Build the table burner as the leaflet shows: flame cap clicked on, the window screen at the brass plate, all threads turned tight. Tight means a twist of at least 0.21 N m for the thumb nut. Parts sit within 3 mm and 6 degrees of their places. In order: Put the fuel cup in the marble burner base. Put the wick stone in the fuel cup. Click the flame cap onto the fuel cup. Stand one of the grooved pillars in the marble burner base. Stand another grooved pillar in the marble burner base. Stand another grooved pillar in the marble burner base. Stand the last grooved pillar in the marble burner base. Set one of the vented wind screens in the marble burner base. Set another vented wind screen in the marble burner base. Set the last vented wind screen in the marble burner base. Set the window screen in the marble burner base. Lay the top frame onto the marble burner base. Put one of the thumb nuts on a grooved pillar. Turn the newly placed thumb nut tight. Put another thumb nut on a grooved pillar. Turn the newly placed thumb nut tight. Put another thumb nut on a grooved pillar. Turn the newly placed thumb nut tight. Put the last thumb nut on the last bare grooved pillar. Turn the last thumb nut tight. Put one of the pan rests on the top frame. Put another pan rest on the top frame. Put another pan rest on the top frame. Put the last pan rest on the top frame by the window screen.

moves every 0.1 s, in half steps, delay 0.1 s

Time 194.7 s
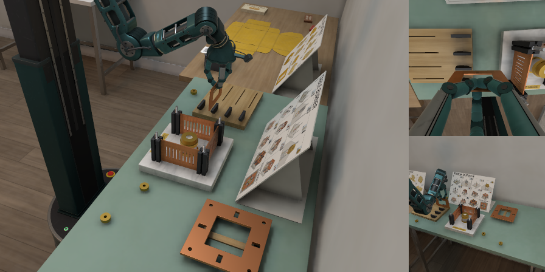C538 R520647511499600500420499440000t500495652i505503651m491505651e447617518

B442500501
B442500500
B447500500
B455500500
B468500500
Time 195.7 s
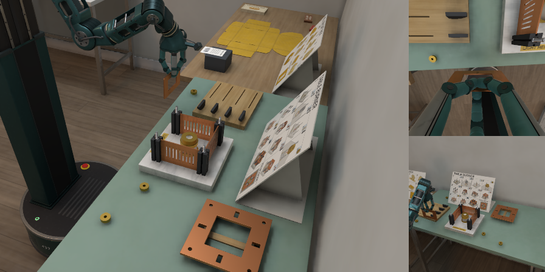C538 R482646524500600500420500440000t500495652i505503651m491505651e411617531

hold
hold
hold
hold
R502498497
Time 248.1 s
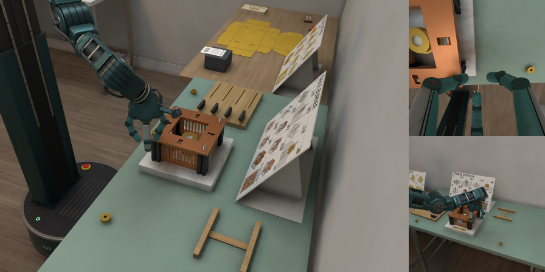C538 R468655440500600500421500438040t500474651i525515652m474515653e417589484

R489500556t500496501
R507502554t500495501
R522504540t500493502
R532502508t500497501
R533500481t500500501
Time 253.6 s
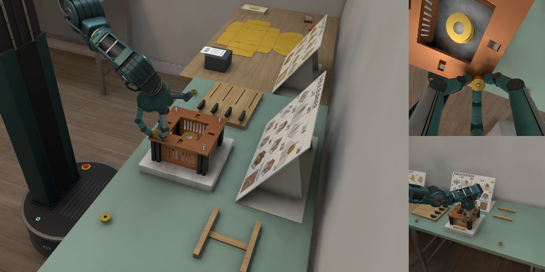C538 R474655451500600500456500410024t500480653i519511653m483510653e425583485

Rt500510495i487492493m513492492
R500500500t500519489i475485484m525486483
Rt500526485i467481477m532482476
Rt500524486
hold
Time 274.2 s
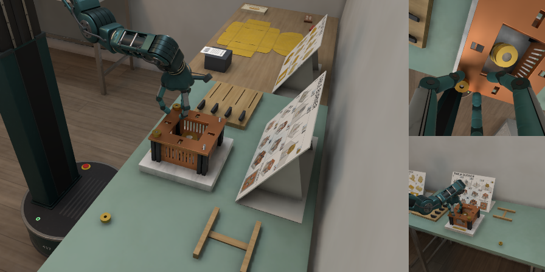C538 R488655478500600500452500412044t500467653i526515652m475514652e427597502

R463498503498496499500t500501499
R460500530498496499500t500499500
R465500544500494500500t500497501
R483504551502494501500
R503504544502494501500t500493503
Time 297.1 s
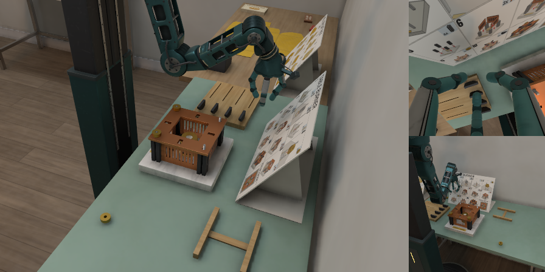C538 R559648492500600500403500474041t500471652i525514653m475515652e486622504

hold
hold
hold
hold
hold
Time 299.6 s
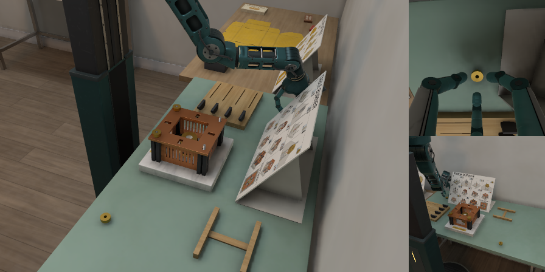C538 R592679520500600500420500440041t500471652i525514653m475515652e513612510

hold
hold
R498508499
R498516499
R500522500
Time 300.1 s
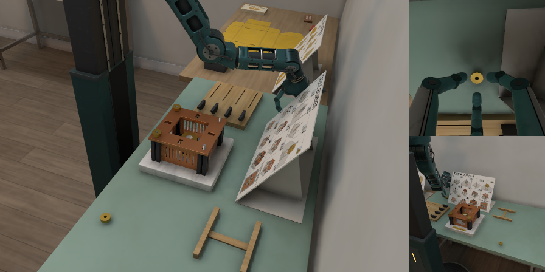C538 R592681520500600499420500440041t500471652i525514653m475515652e513612509

R502524501
R502522501
R500518500t500502500i497498500m502499500
R500512500t500505500i495497500m504498500
hold
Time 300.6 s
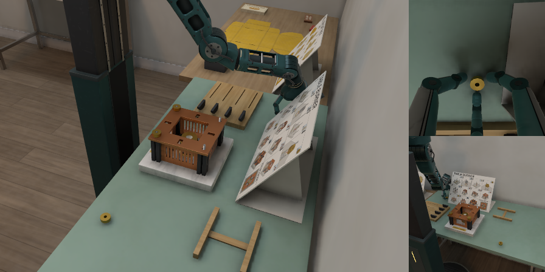C538 R592686520500600499420499440040t500472652i524514653m475514652e514611509

Rt500505500i495497500m504498500
Rt500505500i495497500m504498500
Rt500505500i495497500m504498500
Rt500505500i495497499m504498500
Rt500505500i495497499m504498500
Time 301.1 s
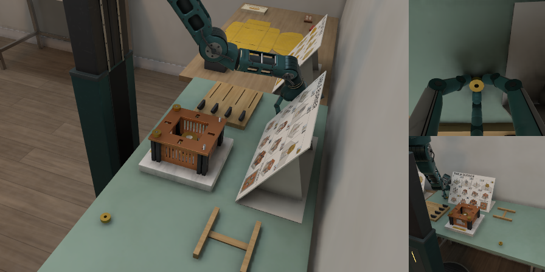C538 R592686520500600499420500440025t500479652i517510653m481511652e514611509

Rt500501499i497498498m502499499
Rt500505497i491495496m508496496
Rt500509495i486492492m513493493
Rt500511495i485491492m515492492
Rt500508497i488493494m512493495
Rm511493495
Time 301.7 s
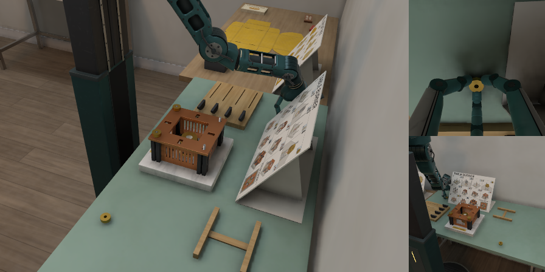C538 R592686520500600499420500440021t500481652i515509652m482510652e514611509

R500496500
R500486500
R499476502
R496468510493490496500
R493460519485478491500
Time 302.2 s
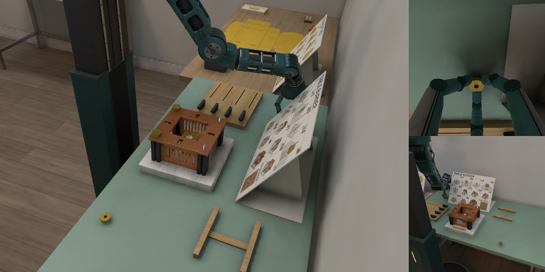C538 R592684521500600500420500440021t500481652i515509652m482510652e513612509

R482440529473464486500
R473418533468454483500
R461406513477460488500t500508496m512493493
R455404486491474499500t500510495i487493493m514492492
R456410456502490513500t500511495i485492492m516491491
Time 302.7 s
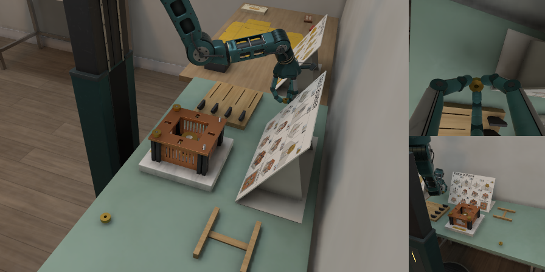C538 R588668526514597482440495420021t500481652i515509652m482510652e503617513

R462418432507500519500i484491492
R472426417504506517500t500511495i484491491
R478434411497510512500
R478438406500514504500
R475444400508516498500
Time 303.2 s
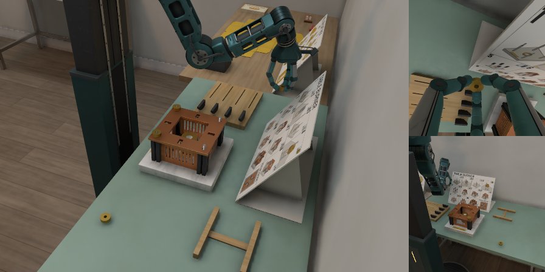C538 R577645508506598483444489418020t500482652i515509652m482510652e505616507

R478454392515518498500
R484464389522518502500
R501476397520516505500t500509496i487493493m514492493
R514486410515516507500t500507497i489495495m511493495
R515494434507512507500i489495495m511493495
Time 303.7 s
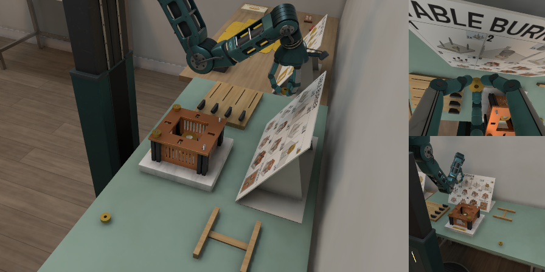C538 R573633481504600497432500427021t500482652i515509652m482510652e508613492

R512496458501508506500i489495495
R507496478m511493494
Rm512493494
hold
hold
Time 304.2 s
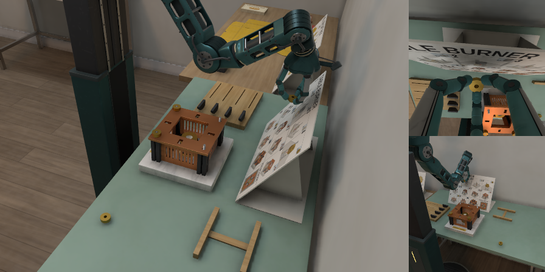C538 R575632471500600500427500432021t500482652i515509652m482510652e512608485

B499500500
B493500500
B480500500
B465500500
B453500500
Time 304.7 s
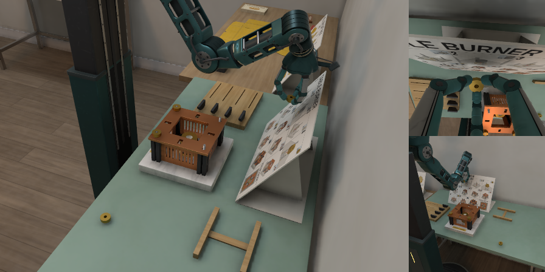C538 R573633471499600500427499432021t500482652i515509652m482510652e509608487

B445500500
B440500500
B439500500
B441500500
B448500500
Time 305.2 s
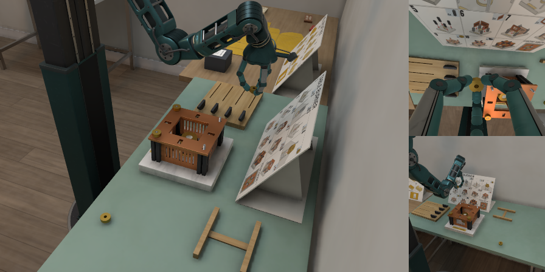C538 R544632482500600500427500431021t500482652i515509652m482510652e481608496

B457500501
B470500501
R506502499502500501500i489495494m511492494 B484500500
Ri489495494m511492494
Ri489495494m511492494
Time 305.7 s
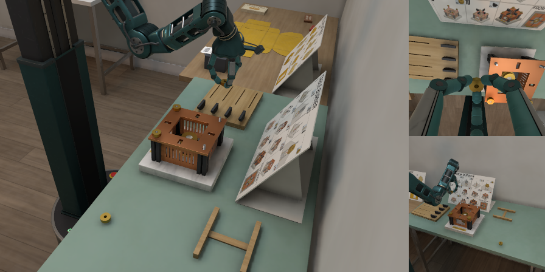C538 R524632489501600500427500431021t500482652i515509652m482510652e463608503

Ri489495495m511492494
Ri489495495m511492494
Ri489495495m511492494
Ri489495495m511492494
Ri489495495m511492494
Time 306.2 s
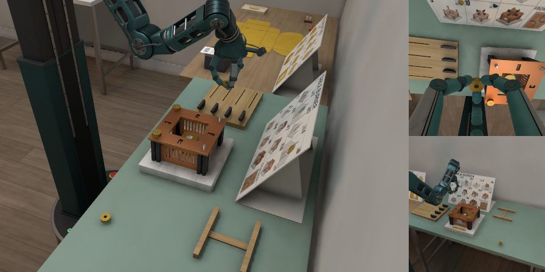C538 R526632488500600500427500431021t500482652i515509652m482510652e463608503

Ri489495495m511492494
Ri488495495m511492494
Ri488495495m511492494
R494490487i488495495m511492494
R486478465500498500500i488495494m511492494
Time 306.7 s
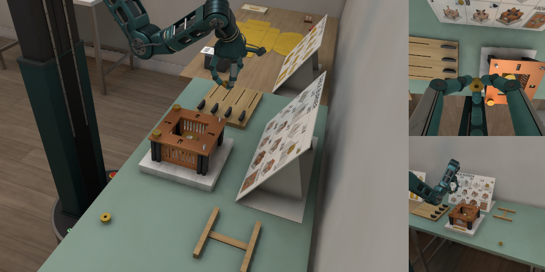C538 R526633488500600500427500431021t500482652i515509652m482510652e463608503

R477488434501496498500i488495494m511492494
R472512405501494498500i488495494m511492494
R465528389501492498500i489495495m511492494
R463532385501492498500i489495495m511492494
R463532385499492497500i489495495m511492494
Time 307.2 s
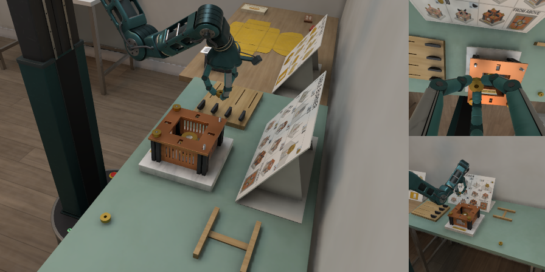C538 R520633469501600501430501428021t500482652i515509652m482510652e461605493

R464534388498492499500t499509496i487494493m513491493
R466540399498492499500t499510495i485494492m514490492
R473548415500494500500t499511495i484493491m516489491
R483550445500496500500i484493492m516489491
R491544476i484493492m516489491
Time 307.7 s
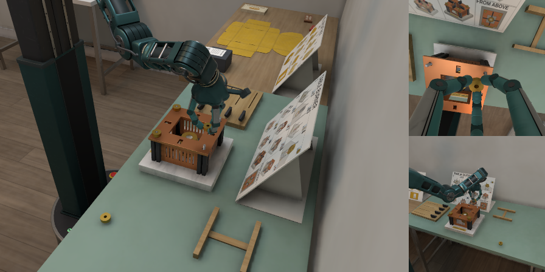C538 R511644441502600502435503424021t500482651i515509652m482510652e458597477

R498528496i484493492m516489491
R501512503i484493492m516489491
Rt499507497i489496495m512492494
Ri489496495m512492494
Ri489496495m512492494
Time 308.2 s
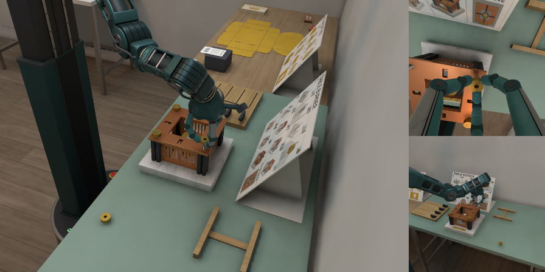C538 R510650438502600502436503423021t500482651i515509652m482510652e457596476

R500500500496500502500i489496495m512492494
R499502502492500505500i489496495m512492494
R499506502494500506500i489496495m512492494
R499510502497500505500i489496495m512492494
R500510500i489496495m512491494
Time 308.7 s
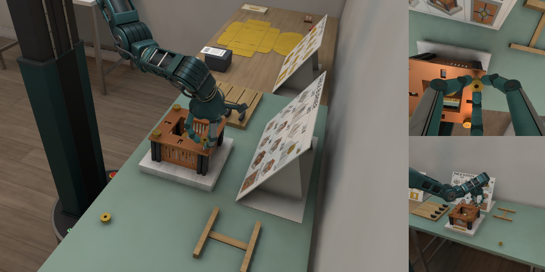C538 R510651438499600498436498423021t500482652i515509652m482510652e458597477

R500510500i489496495m512491494
R500510500i489496495m512491494
R500510500i489496495m512491493
R500508500i489496495m512491493
Ri489496495m512491493
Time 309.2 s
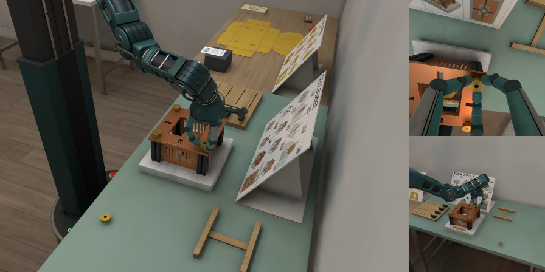C538 R510654438498600498436497423021t500482652i515509652m482510652e458597477

Ri489496495m512491494
Ri489496495m512491494
Ri489496495m512491494
R500502500500510500500i489496495m512491494
R500502500500524500500t499509497i487495494m513490493
R500500500500534500500t499510496i485494493m515490492
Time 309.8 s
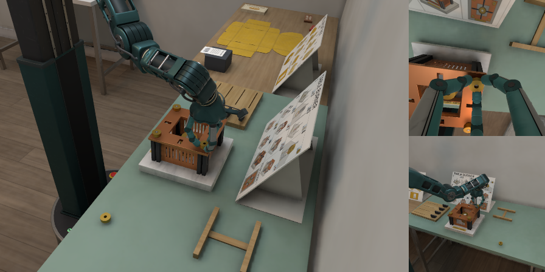C538 R510654438498600498432497427021t500482652i515509652m482510652e458597477

R500500500500538500500t499511495i484494492m515489491
R500502500500538500500t500505498i492497497m508495497
R500500500500538500500t500499500i501500500m500500501
R499500502500528500500m499500500
Rt500498500i502501500m499501500
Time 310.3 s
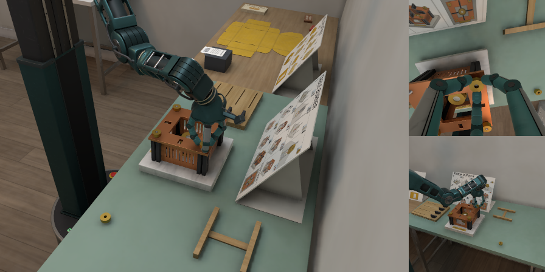C538 R510654438498600499412497453023t500481652i516509653m481511653e455602481

Rt500498499m498501499
R497502501498500499500t500496500i502501500m497502500
R496500500t500492500i509505499m493504500
R493500500501500498500t500493501m495503500
R494498499i506504500
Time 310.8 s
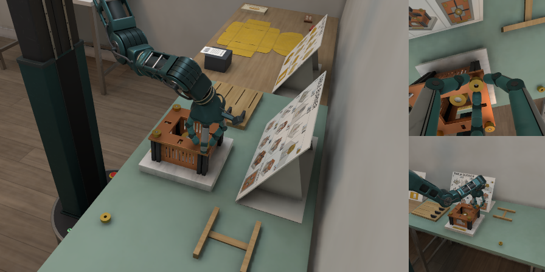C538 R509654438498600498410497456035t500474652i522512652m477514652e453604483

R494500499
R494498499501500498500t500499500
R493500500
R493500500
R493500500
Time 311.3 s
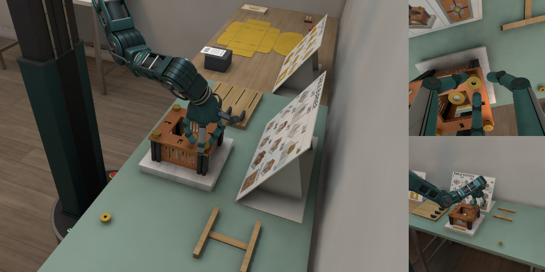C538 R507654438499600499410499456042t500471652i526515653m475515652e452604482

R493500500501500498500
R493500500
R493500484
R495500459500498500500
R488500448500498500500t500505499
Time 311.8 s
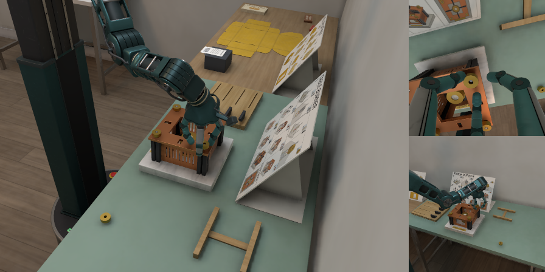C538 R506654436500600500410500455045t500466653i526515653m475515652e451604482

R476500455500498500500t500508498
R467500482500496500500t500509498
R467498512
R477498537500496500500t500499500
R492500554
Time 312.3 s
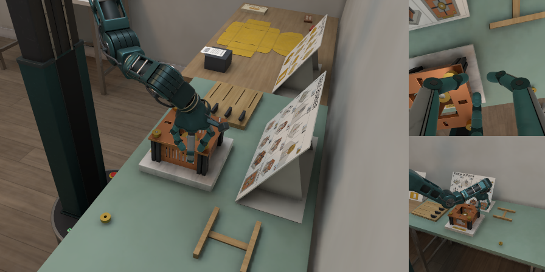C538 R500654431501600500412501453040t500474652i526515653m475515652e449602478

R510502556501496503500t500495502
R525504544t500492503
R533502516500496500500t500492503
R533500485t500498500
R524500461500496500500t500501499
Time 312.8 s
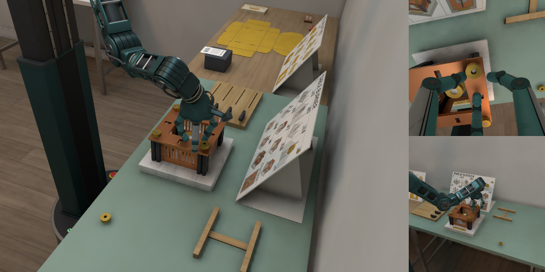C538 R504654440500600500413500450043t500469653i526515653m475515652e449607484

R512500446t500502499
R495498443500498500500t500504499
R479500454500498500500t500507499
R468500480t500508498
R466500509498496499500t500503499
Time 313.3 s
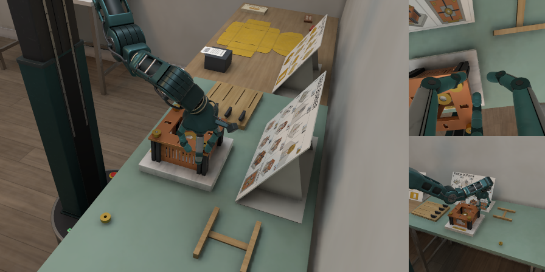C538 R504655429500600501415500448042t500470653i526515653m475515652e453598475

R473500535t500500499
R488500554500496500500t500498501
R505502557
R521504546502496501500t500493503
R532502520500496500500t500492503
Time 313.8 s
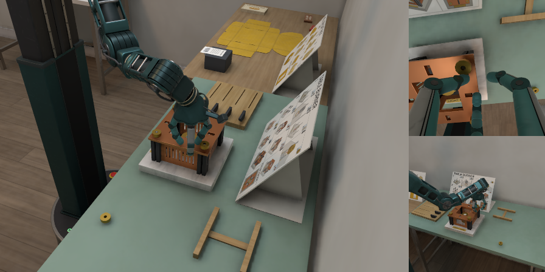C538 R500654438500600500416500446040t500474652i526515653m475515652e448606482

R536502492t500497501
R524500480500498500500t500500499
R510498487t500502499
hold
R498498499500500500500t500504499
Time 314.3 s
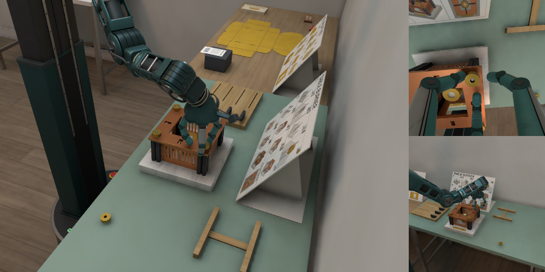C538 R506655438500600500417500444044t500468653i526515653m475515652e452603481

hold
R499500497t500505499
R500500481
R504498455500498500500t500505498
R495498443t500507498
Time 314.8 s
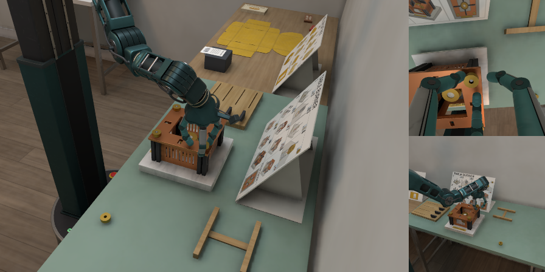C538 R507655436500600500418500443045t500466654i526515653m475515652e453602480

R482500449500498500500t500509497
R467502477500498500500t500509498
R464498508498496499500t500502500
R472498537t500497501
R485500554500496500500
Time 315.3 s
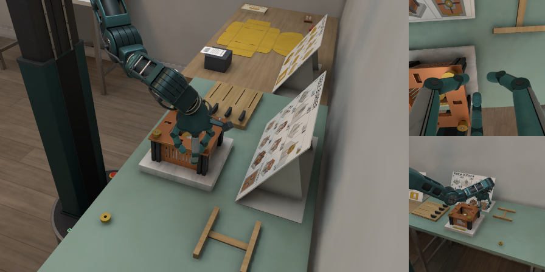C538 R500654429500600500419500441039t500475652i526515653m475515652e451598474

R501502555t500495501
R519504545502496501500t500493502
R531502519t500493502
R536502492500496500500t500498501
R531500465500496500500
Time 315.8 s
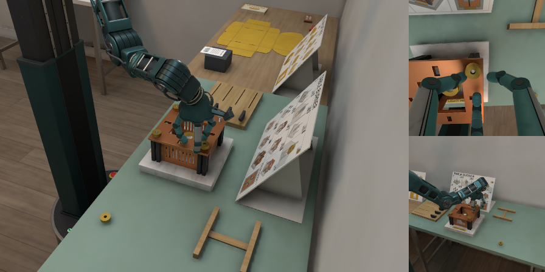C538 R503655439500600500421500439043t500469653i526515653m475515652e450605482

R520498449500496500500t500502500
R503498443t500504499
R484500450500498500500t500507498
R469500474500498500500t500508498
R465498504498496499500t500502499
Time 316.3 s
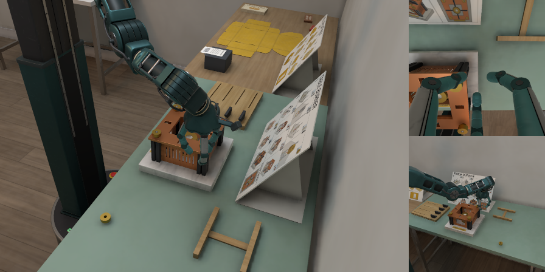C538 R505655428500600501423500436042t500471653i526515653m475515652e455593472

R470500533
R480500551500498500500t500498500
R497502557502496501500
R514504549t500493502
R530502523502496501500t500492503
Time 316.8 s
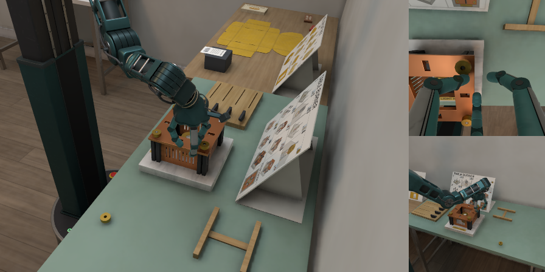C538 R500654437501600500425500434039t500475651i526515653m475515652e450603479

R536502494t500496502
R533500466500496500500t500501500
R524500449
R507498443498498499500
R487498452500498500500t500507498
